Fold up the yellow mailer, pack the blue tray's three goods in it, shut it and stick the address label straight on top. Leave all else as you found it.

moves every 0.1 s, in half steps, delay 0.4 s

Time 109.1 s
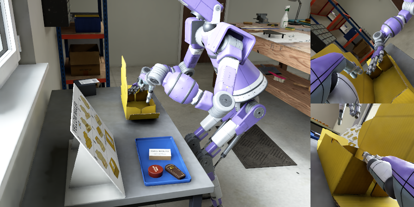C522 R478661655496585447462450423029t551605574i527644597m504654602r482647595e554631728 L490620584476592532526538411096t515512623i524394624m507393625r490460566e570614534

Rr498495505
Rt499499502r499495505
Rr499495505
hold
Rr499495505
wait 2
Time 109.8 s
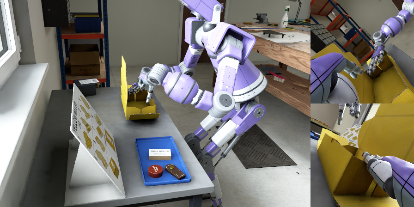C522 R478661655496585447461450423029t551605574i527644597m504654602r482644598e554631728 L490620584476592532526538411096t515512623i524394624m507393625r490460566e570614534

hold
Rr499497504
hold
Rr499497504
Rr499498503
Rr499498503
hold
Rr499497503
Rr499496505
Rr498495506
Rr498494507
hold
Rr498494507
Rr498494506
Rr498494506
Rr498493506
Rr498494505
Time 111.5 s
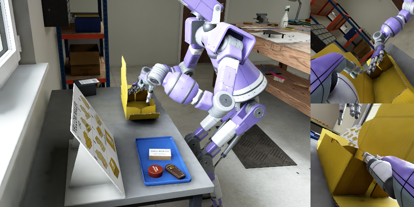C522 R478660655495585447462449423029t551605575i527644597m504654602r483647596e554632728 L490620583476592532526538411096t515512623i524394624m507393625r490460566e570614534

Rr498493506
Rr498495504
Rt500500501r498494505 L498502498t500490502i500504501m500505500
Rt500501500r497496502 L503506486500498498500t500484502i500509501m500510500
Rr497496503 L506512473501494496500t500483501i500512501m500513500
Rt499500500r498498500 L511518457501490494500t500488500i500512500m500513500
Rr499499500 L514522446501488494500t500496500i500511500m500512500
Rr500500499 L517524440500488492500t500497500i500504500m500505500
Rt500498503r501501498 L515524440500488492500i500504500m500505500
Rr501502498 L517522442502488492500t500494500i501500500m499500500
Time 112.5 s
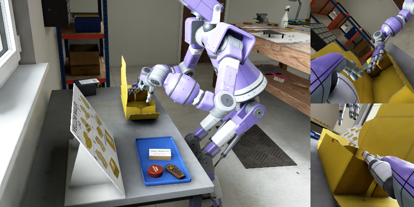C522 R478661655495585447462449423028t552605574i527644597m504654602r481645597e554632728 L490621582477592532527538411084t515501625i523401626m506400625r490460566e572613533

Rt500498504r502497504 L517524442502488492500t499500500m500501500
R502514498t499498504 L517524442500488492500t500499500i500501500m500501500
Rt498498504r502495506 L514528444499490494500t500502500i500502500
Rt496499504r501497505 L512540455501490494500
Rt498499503 L508552471501492496500
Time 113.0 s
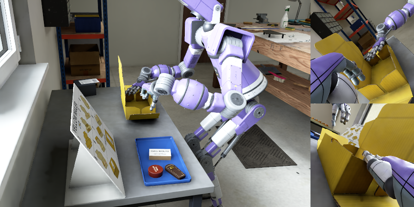C522 R478661655497585447461450423028t552606572i527644597m504654602r480646594e554631728 L494627568479593530538536415063t515492624i523413626m506414625r490460566e581611530

Rt498499503r500500501 L502560490
Rr500497504 L498560502
Rr500496505 L496550507502500500500
L498534508502502500500
Rr499496504 L495510513504504501500
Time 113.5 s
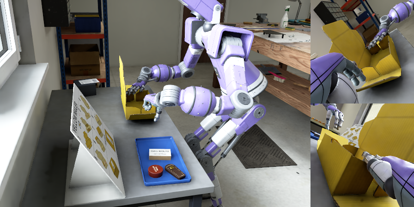C522 R478661655497585447461450423029t552605574i527644597m504654602r483645597e553631728 L499636554481594530549535420061t515491624i524415626m506415625r490460566e587611530

Rr498497504 L491490521505508503500
L487478534511514506500
Rr498498503 L485472542513518507500
Rt499499502r497497503 L482472545511522504500
Rr497496504 L480472545507522504500
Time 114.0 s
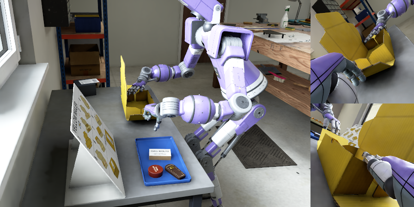C522 R478661655496585447461450423029t551605574i527644597m504654602r484644598e554631728 L499646555481593532548537420061t515491624i524415626m506416625r490460566e587615533

L479474549506524501500
L479476549502524500500m500499501
L480480553500520500500
L482486553500514500500
L483490558500512500500m501499500
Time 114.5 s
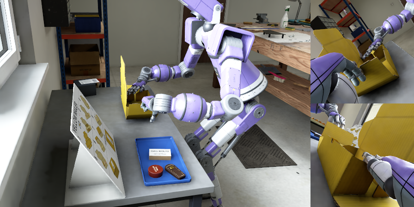C522 R478660655496585447462450423029t551605575i527644597m504654602r482645597e554632728 L495639566483589543533546418061t515491624i524415626m506416625r490460566e579617536

Rt500499501 L484492556500508500500
Rr499497503 L485496558
L486502556
Rt500499502 L486512556m499500500
Rr499497503 L488520555
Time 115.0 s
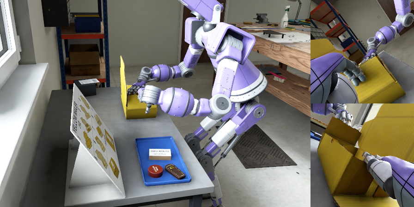C522 R478661655496585447461450423029t551605575i527644597m504654602r482645598e554632728 L491634579490588546519547414061t515491624i524415626m506415626r490460566e568618539

Rr499497504 L490532547i499499500
Rr499498503 L492540539
L492538529m500498500
L494528519
hold
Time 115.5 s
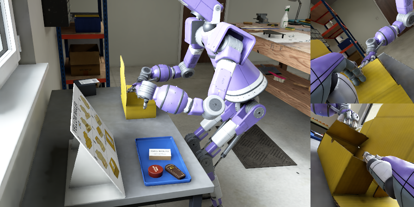C522 R478661655496585447461450423028t551605574i527644597m504654602r482644598e554631728 L488635594490588546518547414060t515491624i524416626m506416626r490460566e563622544

L498506502i501500500
hold
hold
hold
L491508502483498502500t500496500i500504500
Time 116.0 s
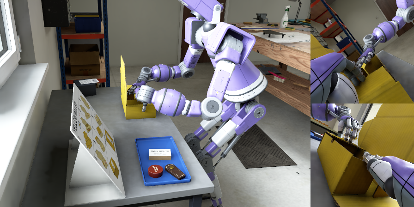C522 R478661655496585447462450423028t551605574i527644597m504654602r482645597e554632728 L486643601490588546518547414061t515491624i523415626m506415625r490460566e563625549

L482512506467496503500t500495500i500505500
L486514509458496505500i499500500
Rr499496504 L492516507460496506500t500494500i499502500m500503500
L499518506460496504500t499493500i499502500r500500499
Rr498496504 L499518506461498502500i500504500m500504500r500499498
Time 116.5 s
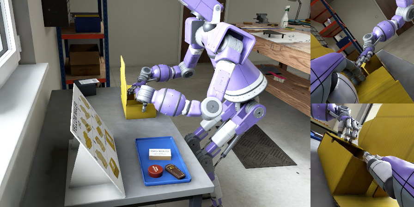C522 R478661655496585447462450423028t551605574i527644597m504654602r482645597e554632728 L486643600489590543518544412061t515491624i524415626m506414625r490460566e562625548

L499518506463498502500t500494500i500505500m500504500
L499516506469500503500i500504500m500504500
L500514502474500505500t500493499i500504500m500504500r500500499
L500512502480500506500t500492499i500503500m500504500
L502510500486500507500t500490498i500504499m500504499r500500499
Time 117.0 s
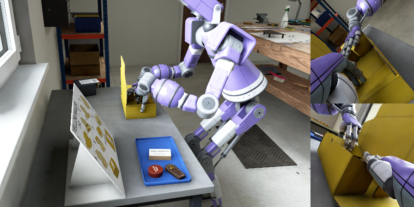C522 R478661655496585447461450423028t551605574i527644597m504654602r483644599e554632728 L484647601485599508520511403052t515485625i524419625m506417625r490460565e558621547

Rr499498502 L502506500490502506500t500489499i500504500m500504499r500500499
L500506498494502507500t500488498i500505499m500504499r500500498
L500506498494502507500t501488498i499506499m500504499
Rt499499503r499498503 L500506498496502507500t501487498i499507499m500504499
L500504500499502506500t501487498i499508499m500504499
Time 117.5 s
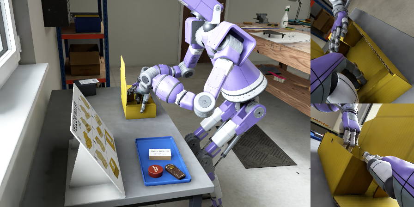C522 R478661655496585447461450422028t551605574i527644597m504654602r482643599e554632728 L484649600480597487521491403043t515482624i524424625m506424625r490459563e556620547

Rr499499502 L500504500499502504500t501486498i499508499m500503500r500499499
Rt499498502 L500506500497502503500t501485497i499508499m500504500
Rt498499502r499498502 L500506500497500503500t501484497i499508499m500504500
Rt499499502r499497504 L500506500497500503500t501483496i500509499m500504499r500500499
L500506500499502504500t502482495i500509498m500504499
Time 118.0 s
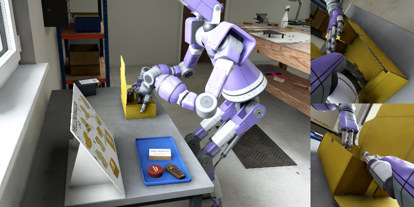C522 R478661655496585447461450422028t552605574i527644597m504654602r482645598e554631728 L484650599474595482520488403033t515477624i524427625m506430623r490459561e558620546

Rr499497503 L500506500t502481495i499509498m500505499
Rr499495505 L500504500t502480494i499509498r500500499
Rr498494507 Lt502480494i499509498m500504499
Rr498492508 Lt503479494i499510498m500506498
Rr498492508 L499504504t503478493i499511497m500507497r500499499
